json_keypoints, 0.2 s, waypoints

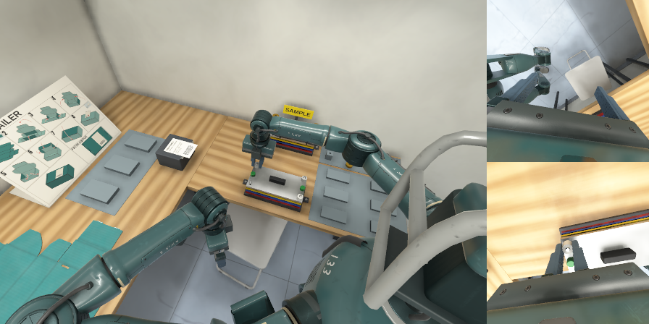R 574 -27 935, -1 0 -100, -65 -76 0, 18. L 320 221 998, 0 0 -100, 100 -10 0, 110. Base. Camera 67 263 1654, 58 -26 -77, -39 -92 2
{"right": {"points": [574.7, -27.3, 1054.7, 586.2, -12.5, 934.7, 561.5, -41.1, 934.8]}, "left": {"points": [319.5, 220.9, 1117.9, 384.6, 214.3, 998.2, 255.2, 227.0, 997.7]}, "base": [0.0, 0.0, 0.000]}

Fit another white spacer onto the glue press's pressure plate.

{"right": {"points": [573.2, -26.8, 1053.8, 584.7, -14.9, 933.8, 563.3, -39.7, 933.8]}, "left": {"points": [320.3, 220.8, 1117.7, 384.8, 214.8, 997.6, 255.4, 227.1, 997.8]}, "base": [0.0, 0.1, 0.000]}
